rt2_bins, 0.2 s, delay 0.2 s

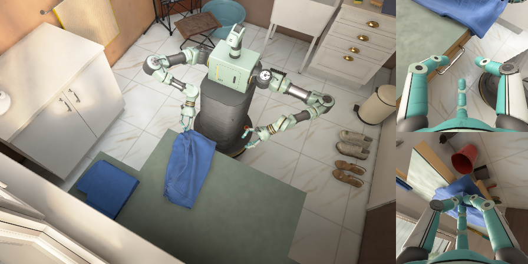R 469 -98 829, 64 15 -75, -39 91 -15, 2, tips 0 -7 147, 7 7 147, -8 5 148. L 404 285 880, 50 -58 -64, -45 -81 38, 56, tips 0 36 146, 32 -18 147, -31 -18 146. Base. Camera 1133 342 2183, -43 -23 -87, -47 88 0

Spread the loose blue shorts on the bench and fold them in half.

0 128 128 128 128 128 128 176 128 128 128 128 128 128 128 128 128 128 128 128 128 128 128 154 128 128 128 128 128 128 128 128 128 128 128 128
